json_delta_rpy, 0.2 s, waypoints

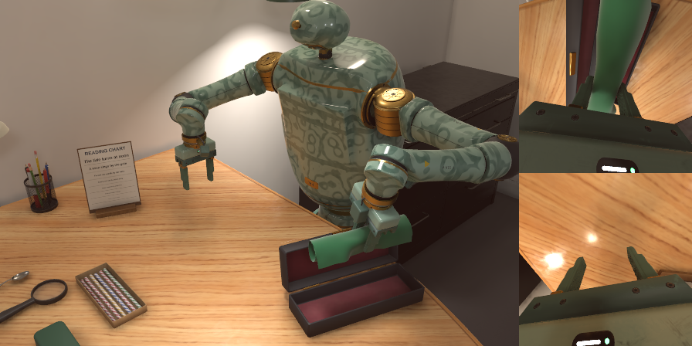R 464 -162 862, 0 0 -100, 100 0 0, 72. L 408 418 943, -8 -28 -96, 28 91 -29, 41. Base. Camera 1132 997 1584, -54 -70 -47, -78 62 -3

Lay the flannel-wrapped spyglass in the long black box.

{"right": {"position": {"x": 0.6, "y": 0.4, "z": -0.8}, "rotation": {"roll": 0.0, "pitch": 0.2, "yaw": 0.0}}, "left": {"position": {"x": 0.7, "y": -3.3, "z": -30.5}, "rotation": {"roll": 0.5, "pitch": -0.2, "yaw": 0.0}, "grip": 0.18}, "base": {"forward": -0.1, "left": -0.4, "turn_left": 0.0}}
